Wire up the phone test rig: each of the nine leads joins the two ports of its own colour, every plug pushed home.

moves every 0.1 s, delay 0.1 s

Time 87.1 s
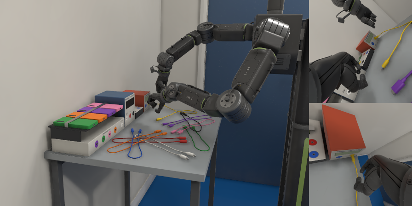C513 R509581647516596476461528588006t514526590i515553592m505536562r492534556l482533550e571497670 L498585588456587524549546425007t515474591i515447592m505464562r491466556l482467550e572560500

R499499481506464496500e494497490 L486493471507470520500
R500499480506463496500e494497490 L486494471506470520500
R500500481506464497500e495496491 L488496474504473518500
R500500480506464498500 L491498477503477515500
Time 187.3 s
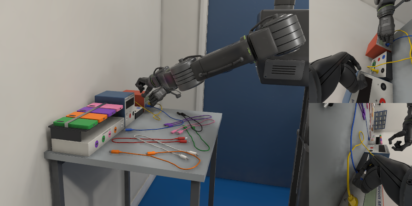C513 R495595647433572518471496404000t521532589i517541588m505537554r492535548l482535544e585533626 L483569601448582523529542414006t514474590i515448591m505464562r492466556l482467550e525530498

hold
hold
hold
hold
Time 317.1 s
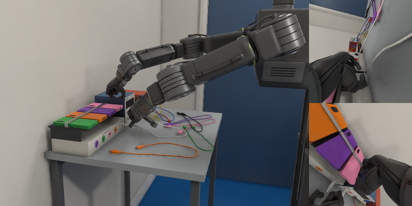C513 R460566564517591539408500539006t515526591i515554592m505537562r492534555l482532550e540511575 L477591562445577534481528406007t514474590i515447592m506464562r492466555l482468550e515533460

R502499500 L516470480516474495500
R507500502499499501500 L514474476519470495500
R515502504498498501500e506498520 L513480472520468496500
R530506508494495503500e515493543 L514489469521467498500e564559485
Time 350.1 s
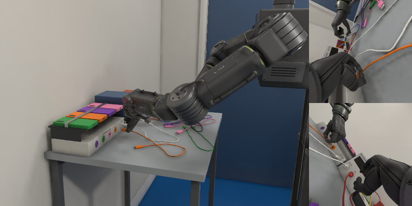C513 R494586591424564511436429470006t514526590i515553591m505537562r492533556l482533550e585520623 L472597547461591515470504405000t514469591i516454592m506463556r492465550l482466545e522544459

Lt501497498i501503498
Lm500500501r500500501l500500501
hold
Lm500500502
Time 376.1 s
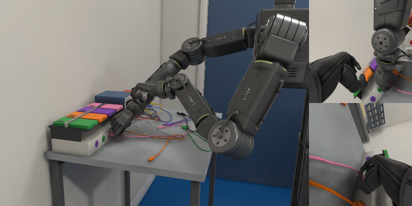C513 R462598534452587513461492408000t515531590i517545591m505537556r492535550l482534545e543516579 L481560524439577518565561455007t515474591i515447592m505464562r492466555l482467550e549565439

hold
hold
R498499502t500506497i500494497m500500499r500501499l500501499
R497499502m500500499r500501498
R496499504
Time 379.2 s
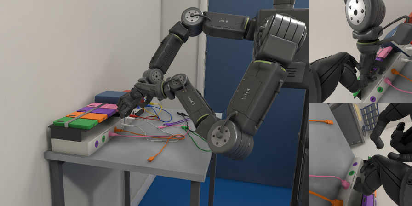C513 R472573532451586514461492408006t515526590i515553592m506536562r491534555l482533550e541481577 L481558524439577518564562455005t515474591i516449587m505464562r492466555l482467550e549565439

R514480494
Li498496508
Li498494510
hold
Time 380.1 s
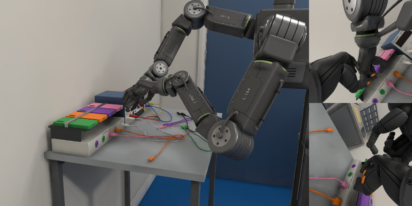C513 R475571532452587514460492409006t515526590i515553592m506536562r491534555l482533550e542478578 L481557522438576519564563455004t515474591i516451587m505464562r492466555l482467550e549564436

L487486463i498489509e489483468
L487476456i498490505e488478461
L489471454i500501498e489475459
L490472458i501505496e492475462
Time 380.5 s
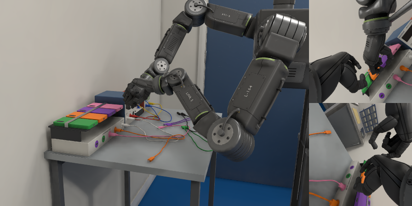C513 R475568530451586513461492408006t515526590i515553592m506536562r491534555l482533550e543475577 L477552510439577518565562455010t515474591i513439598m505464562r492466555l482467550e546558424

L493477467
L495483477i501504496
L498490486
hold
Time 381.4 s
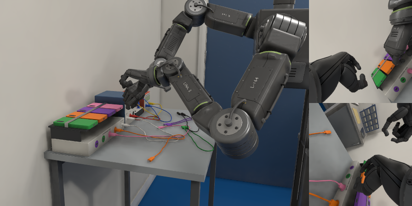C513 R475568530451586513461492408006t515526590i515553592m506536562r491534555l482533550e543475577 L474544498439577518565561455007t515474591i515447592m505464562r492466555l482467550e545551415

B499483500
B499468500
L504498507499500501500 B499456500
B499451499
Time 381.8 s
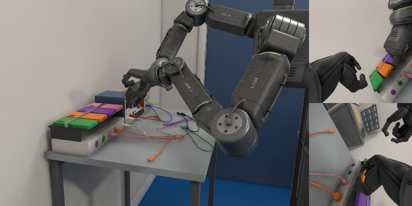C513 R480568544451586513461492408006t515526590i515553592m506536562r491534555l482533550e547475590 L479544512439577518564562455007t515474591i515447592m505464562r492466555l482467550e548552427

B498455499
L500499497 B499468500
L499500492 B499485500
hold
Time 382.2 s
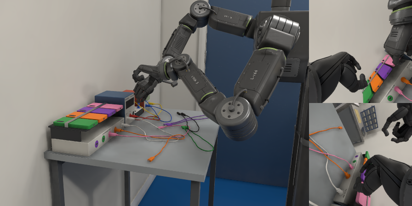C513 R484568557451586513461491408006t515526590i515553592m506536562r491534555l482533550e551475602 L483544525439577517564561454007t515474591i515447592m505464562r492466555l482467550e553551440

hold
hold
hold
hold
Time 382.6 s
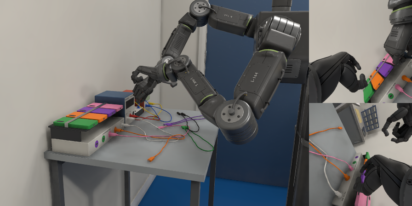C513 R483568555451586513461492408006t515526590i515553592m506536562r491534555l482533550e551475602 L482544523439577518564562455007t515474591i515447592m505464562r492466555l482467550e553552440

hold
hold
hold
R499495510495500500500 L503504504499500499500
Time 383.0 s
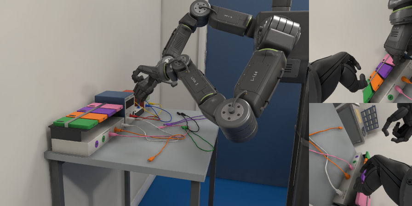C513 R483568555451586513461492408006t515526590i515553592m506536562r491534555l482533550e551475602 L482544523439577518564562455007t515474591i515447592m505464562r492466555l482467550e553551440

R496490524490500500500 L507509511498500497500
R491483544482499500500 L513519523496500494500
R487477562476499500500 L519529533494501491500
R483473577473500500500e558600581 L524539541492501488500
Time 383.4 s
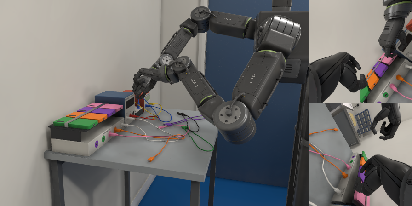C513 R481563563452588497462476411006t515526590i515553592m506536562r491534555l482533550e559489624 L485550528443581515568556452007t515474591i515447592m505464562r492466555l482467550e553555445

R482471588472501500500e555596552 L527545545491501486500
R484472587472501500500e540581523 L529547547490501484500
R486475579472500501500e522562502 L530548547490501484500
R490482562477500501500e508542492 L530548547490501484500
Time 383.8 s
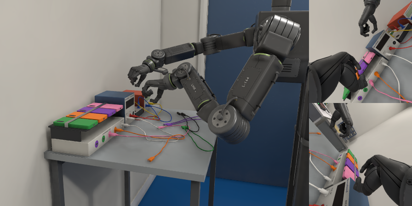C513 R474553593453582468461448424006t515526590i515553592m506536562r491534555l482533550e574517637 L496568546460592504576536446007t515474591i515447592m505464562r492466555l482467550e553561461

R494488542483500501500e499526489 L529548547490501485500
R497493522490500501500 L529548548491501485500
L529547546491501485500
R501498501498500500500 L526542541492501486500
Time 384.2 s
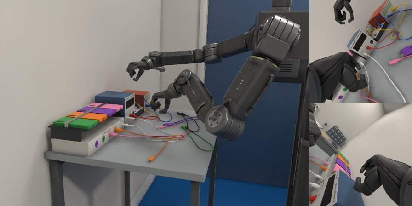C513 R473551601452577458462439431006t515526590i515553592m506536562r491534555l482533550e574523635 L505583560475597495580518443007t515474591i515447592m505464562r492466555l482467550e555565478

L522535534493501488500
L516525525495501492500
L511517516497500495500
L506509508499500497500
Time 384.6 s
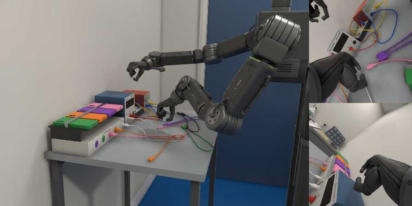C513 R473551601453577458461439431006t515526590i515553592m506536562r491534555l482533550e574523634 L511593570486598488581505441007t515474591i515447592m505464562r492466555l482467550e557565489

hold
hold
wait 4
L500499498
hold
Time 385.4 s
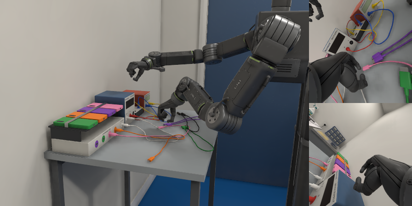C513 R473551601453577458461439431006t515526590i515553592m506536562r491534555l482533550e574523634 L512594570487598488581503441007t515474591i515447592m505464562r492466555l482467550e557565490

hold
hold
L500501501500504500500
L500503504500509500500
L499507509500517500500
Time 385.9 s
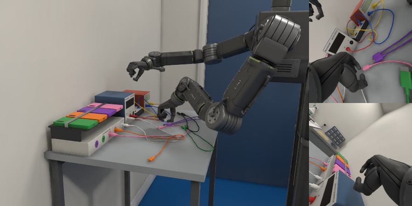C513 R473550601453577458461439431006t515526590i515553592m506536562r491534555l482533550e574523634 L512595571487598489578503438007t515474591i515447592m505464562r492466555l482467550e556565489

L498510513500523500500
L498513514500525500500
L498513513501524500500
L499513509501517500500e488493497
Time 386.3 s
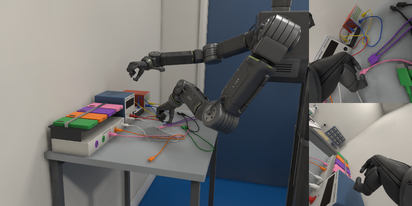C513 R473551601453577458461439431006t515526590i515553592m506536562r491534555l482533550e574523634 L511599576484598492559503420007t515474591i515447592m505464562r492466555l482467550e552563488

L499513505501511500500
L500511501
L501508500t500498500i501503500
Lt500496500i501505500
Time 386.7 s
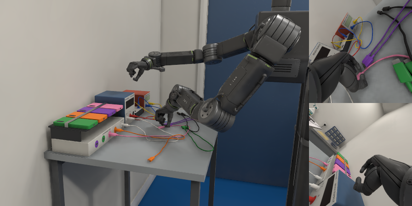C513 R473551601453577458461439431006t515526590i515553592m506536562r491534555l482533550e574523634 L510602577484598494552503414006t515474591i515447592m505464562r492466555l482467550e550562488

L501502499
Lt500497500i500505500
Lt500498500i500505500
Lt500498500
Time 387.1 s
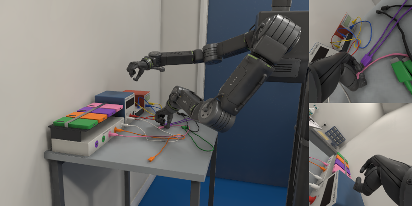C513 R473550601452577458461439431006t515526590i515553592m506536562r491534555l482533550e574523634 L511603577484598494551503414000t515470590i516452591m505464562r492466555l482467550e551562488

Lt500497500i501504500
Lt500501500i500501500
Lt500498498i500502498m500500499r500500499l501500499
Lt500496498i500504498m500500497r500500497l501500498
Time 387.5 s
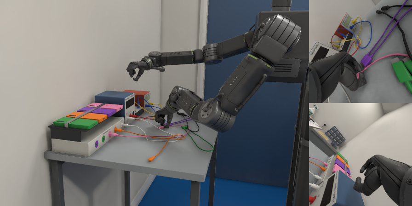C513 R473551601453577458461439431006t515526590i515553592m506536562r491534555l482533550e574523634 L510603577484598494551504414000t515470591i516454591m505464562r492466555l482467550e551562488

hold
Li501504499m500500497l501500498
L501500499m500500497r500500498l500500498
Lr500500498
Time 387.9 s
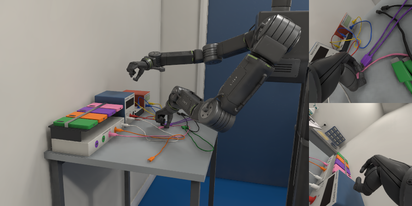C513 R473550601453577458461439431006t515526590i515553592m506536562r491534555l482533550e574523634 L510603577484598494551503414000t515469590i516455591m505464559r492466552l483467547e551562488

Lm500500497r500500498l500500498
hold
Lr500499498l500499498
Li500504498m500499499
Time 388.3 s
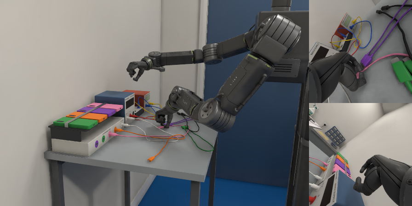C513 R473551601453577458461439431006t515526590i515553592m506536562r491534555l482533550e574523634 L510603577484598494551503414000t515469590i516455591m505464555r492466550l482467545e551562488

L501500499
L501498499
L501495499m500500499r499499499l500499500
L498488497500502500500
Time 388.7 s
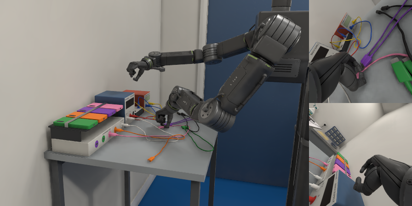C513 R473551601453577458461439431006t515526590i515553592m506536562r491534555l482533550e574523634 L511603577484598494551503414000t514469590i516455591m505463554r492465549l482466544e551562488

L494479495500506500500t500498499i500503499m500500501r500499500
L485473489500513500500m500500502r500500501l500500501
L473471482500522500500r500501502
L463471475500529500500m500500502
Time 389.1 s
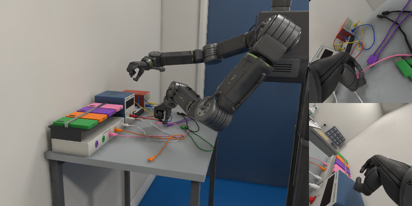C513 R473550601452577458461438431006t515526590i515553592m506536562r491534555l482533550e574523634 L505594574483598496536503407000t514469590i516455592m505463556r492465550l482466545e545558484

L457471471500534500500
L455471470501536500500t501497499i501503498
R501499499 L454471470501536500500i501504498
L456473474501533500500t501496499m500500499r500499499
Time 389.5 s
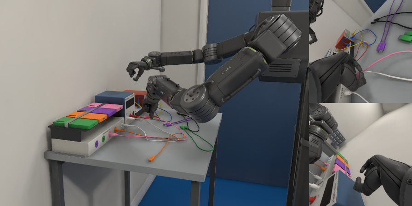C513 R473551601453577458461439431006t515526590i515553592m506536562r491534555l482533550e574523635 L490586564483598503496502400000t515469590i516455592m505463557r491465550l482466545e532546476

L460476478501528500500t500496498
L466481486501521500500i500505497m500500498r500499498l500500499
L473487492501514500500
L480493497500508500500
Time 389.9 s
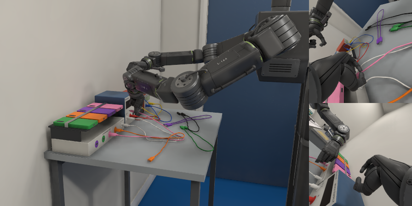C513 R473551601453577458461439431006t515526590i515553592m506536562r491534555l482533550e574523634 L479580560484598508474503404000t514469590i516455592m505463555r491464549l482466544e526537479

L487496500
L492498501
L497499500t501497499i501503498
Lm500500501r500500501l501500501
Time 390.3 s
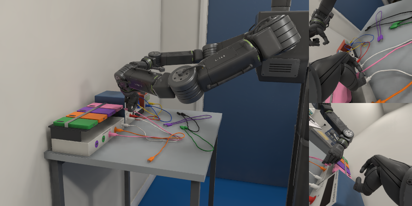C513 R473551601453577458461439431006t515526590i515553592m506536562r491534555l482533550e574523635 L475579561485598508471503405000t515469590i516455592m505463555r491464548l481466544e524535483

Lr500501502
Lm500500502
Ll500500501
hold
hold
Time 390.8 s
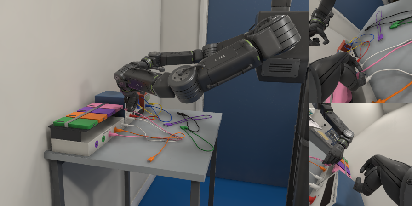C513 R473551601453577458461439431006t515526590i515553592m506536562r491534555l482533550e574523635 L475579561484598508471503404000t515469590i516455592m505463557r492465550l482466546e524535483

hold
hold
L502499499
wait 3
L499498500501499496500
L497497500502499493500
L496495501503498489500
L495495501503498488500
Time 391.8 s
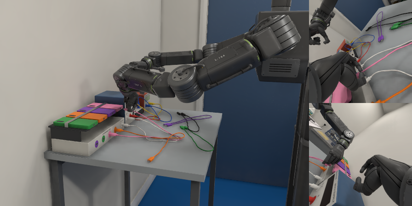C513 R473551601453577458461439431006t515526590i515553592m506536562r491534555l482533550e574523634 L474579561491599509472507404000t515469590i516455592m505463557r492465550l482466546e524534485

L495496501503498490500e495486518
L496497501502498494500e494486513
L496497500e496490511
L497498500e498492510
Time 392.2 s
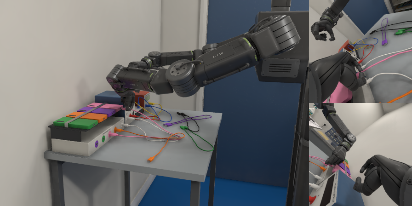C513 R473551601453577458461439431006t515526590i515553592m506536562r491534555l482533550e574523635 L473578562500599512475511404000t515469590i516455592m505463557r492465550l482466546e523530490

L498499500e499495510
L498499500
L497499500
L497499499
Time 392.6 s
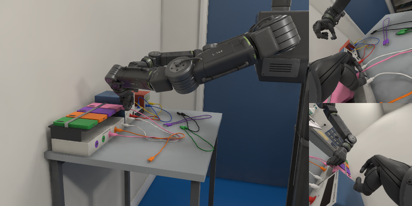C513 R473550601452577458461439431006t515526590i515553592m506536562r491534555l482533550e574523634 L472578562500599512475512404000t516469590i516455592m505463557r492465550l482466546e522529492

L497499499
L497499499
Li500504498
Lt498496498m500500499r500500499
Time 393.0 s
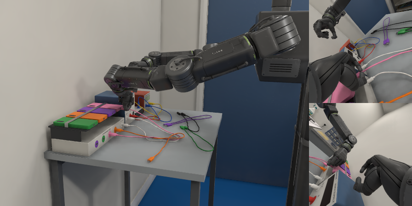C513 R473550601452577458461439431006t515526590i515553592m506536562r491534555l482533550e574523634 L471578562500599512475512404000t516469590i516455592m505463557r492465550l482466546e522528493

Lt499495498i501505497r500499499l500500499
L499499499i501505497m500500498r500499498
hold
Ll501500499
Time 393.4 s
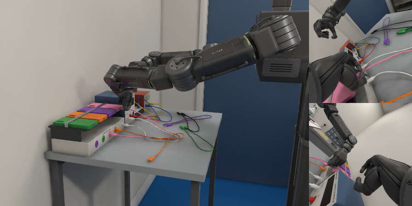C513 R473550601452577458461439431006t515526590i515553592m506536562r491534555l482533550e574523634 L471578562500599512475512404000t516469591i516455592m505463555r492464549l482466545e522528493

L499499499t499494497i501506496m500499499
L497499498i501507496m500499498r500499499l500499499
L497499499l500499499
L496499499
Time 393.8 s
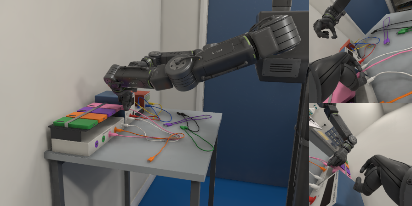C513 R473550601452577458461439431006t515526590i515553592m506536562r491534555l482533550e574523634 L471578562500599512475512404000t516469590i516455592m505462554r492464548l482465544e522527494

L496499499
L495500499
L496500498
L496499497
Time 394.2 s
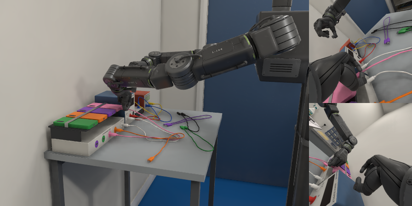C513 R473550601452577458461439431006t515526590i515553592m506536562r491534555l482533550e574523634 L470578562500599512475512404000t516469590i516455592m506462553r492464548l482465543e522526496

hold
L496498498
hold
L496499498
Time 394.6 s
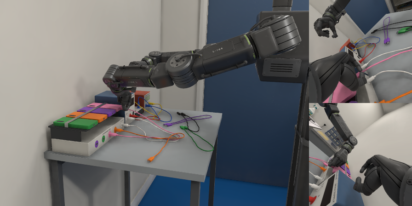C513 R473550601452577458462438431006t515526590i515553592m506536562r491534555l482533550e574523634 L470578562500599512475511404000t516469590i516455592m506462553r492464548l482465543e522526497

hold
hold
hold
L498500498t500497498i501503498
L500500498t499500500i500501500
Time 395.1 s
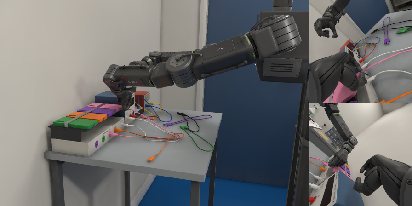C513 R473550601452577458462438431006t515526590i515553592m506536562r491534555l482533550e574523634 L470578562500599512475511404000t517469590i516455592m506462553r492464548l482465543e522526497

L502500498t500501500i500499500
L504499498t499502500i499498500
L504498497t500503500i500497500
L504495497t500504500i499496500
